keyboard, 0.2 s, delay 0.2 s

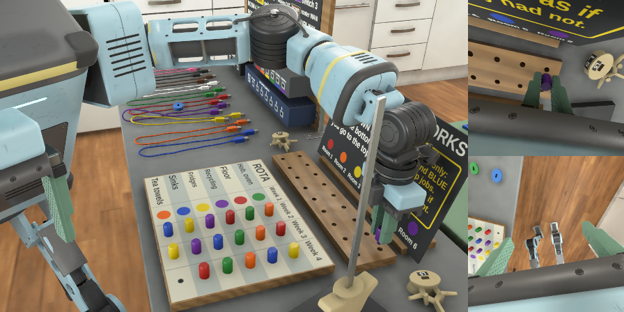R -207 264 274, 0 100 0, -69 0 -72, 110. L 257 508 589, 0 100 0, 28 0 -96, 16. Base. Camera 1307, -1 51 86, 100 1 0

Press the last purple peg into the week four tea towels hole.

L> a46 r9 s10 x16
